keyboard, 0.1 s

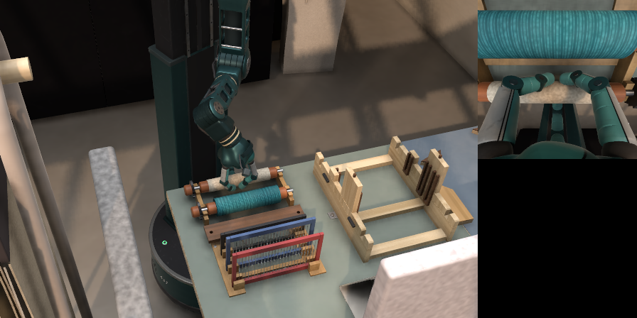R 16 1200 1135, 2 100 -6, -98 4 22, 28, tips 0 -14 149, 12 7 150, -34 20 153. Base. Camera 1238, 1 70 72, 100 -2 0

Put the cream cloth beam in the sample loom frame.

> x15 index -1 0 0 middle 1 0 0
